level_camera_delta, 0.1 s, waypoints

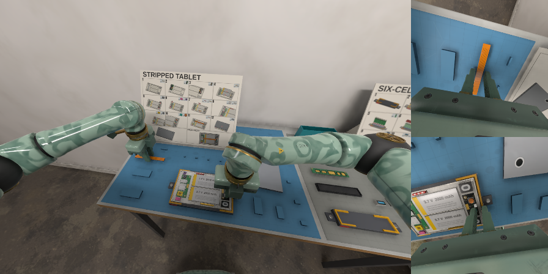R 81 434 180, 0 100 0, 99 0 -14, 13. L -229 450 340, 0 100 0, 15 0 99, 21. Base. Head 0 45. Camera 1290, 0 71 71, 100 0 0

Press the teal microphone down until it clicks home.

R500509501500500500501 L500500500500500499500 B500500500 E499500
